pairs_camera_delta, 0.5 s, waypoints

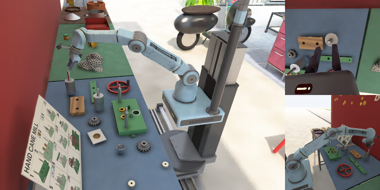R -442 -181 1359, -47 82 33, -44 -54 71, 30. Base. Camera 1650, 5 -82 -57

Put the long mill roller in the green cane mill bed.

position x=-8 y=+10 z=-2 rotation rx=+0.2 ry=-8.3 rz=-5.6
